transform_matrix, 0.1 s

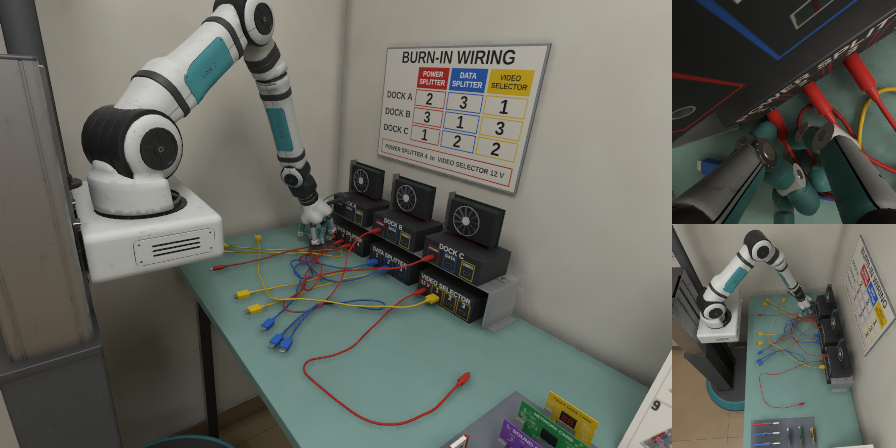R 610 213 824, 48 0 -88, -88 -1 -48, 39, tips 0 28 100, 7 8 143, 16 22 108, -16 22 108, -8 -12 146. Base. Camera -44 -704 1305, 56 75 -36, 81 -58 6
matrix: 0.005 -0.876 0.483 0.610 -1.000 -0.007 -0.002 0.213 0.005 -0.483 -0.876 0.824; gripper: 0.039; thumb: 0.000 0.028 0.100; index: 0.007 0.008 0.143; middle: 0.016 0.022 0.108; ring: -0.016 0.022 0.108; little: -0.008 -0.012 0.146
base: 0.000 0.000 0.000

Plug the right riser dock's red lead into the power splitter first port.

matrix: 0.000 -0.874 0.486 0.617 -1.000 -0.002 -0.004 0.210 0.005 -0.486 -0.874 0.825; gripper: 0.038; index: -0.003 0.001 0.139; little: 0.008 -0.010 0.137
